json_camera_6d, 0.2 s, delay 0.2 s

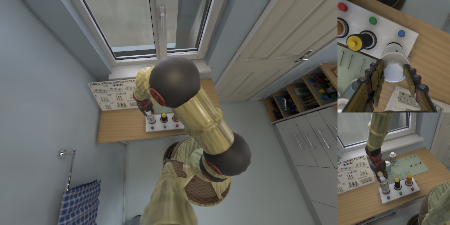R -157 1 882, 0 36 93, -86 48 -19, 40. Camera 1065, 0 -36 -93
{"arm": {"position": [-0.157, 0.001, 0.882], "rotation": [0.515, 0.800, -0.309, -0.857, 0.480, -0.187], "gripper": 0.040}}

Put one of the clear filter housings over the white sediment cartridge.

{"arm": {"position": [-0.156, 0.009, 0.901], "rotation": [0.515, 0.802, -0.304, -0.857, 0.479, -0.187], "gripper": 0.031}}
